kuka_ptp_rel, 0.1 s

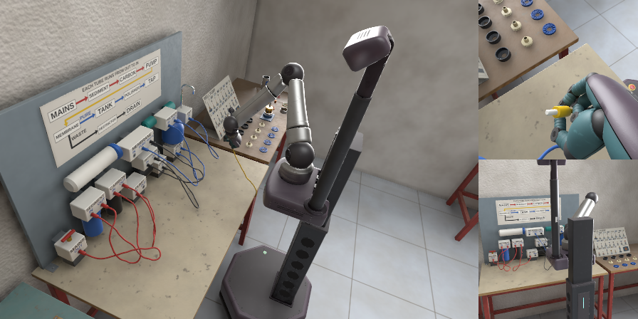R joints 58 49 49 118 88 -61 29, 455 -231 206, 60 -22 -77, -71 -59 -39, 0, tips 17 44 105, 19 51 107, 7 45 63, -10 43 56, -22 42 51. Torso joints 779. Base. Camera 44 1063 1161, 19 -76 -62, -93 -35 14

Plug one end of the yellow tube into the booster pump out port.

PTP_REL {A1 0.81, A2 -2.41, A3 2.01, A4 0.37, A5 2.54, A6 0.08, A7 -1.44}
